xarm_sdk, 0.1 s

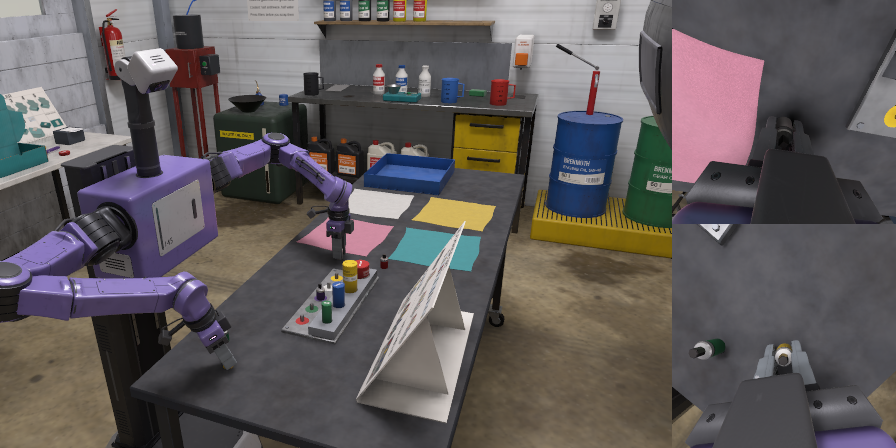R 390 -225 22, 22 27 -94, 78 -63 0, 23. L 432 377 20, 0 0 -100, 1 -100 0, 23. Base. Camera 1033 -1098 817, -35 85 -40, 93 37 -2
right.set_servo_cartesian([390.2, -224.7, 21.6, 179.9, -20.2, 51.1])
right.set_gripper_position(206)
left.set_servo_cartesian([431.5, 376.8, 19.8, 179.8, 0.0, 0.8])
left.set_gripper_position(208)
base.move(0.0, 0.0, 0.0)

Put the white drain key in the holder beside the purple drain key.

right.set_servo_cartesian([390.3, -224.7, 23.6, 179.9, -20.2, 51.1])
right.set_gripper_position(2)
left.set_servo_cartesian([432.0, 376.5, 22.9, 179.8, 0.0, 0.8])
left.set_gripper_position(3)
base.move(0.1, 0.0, 0.0)
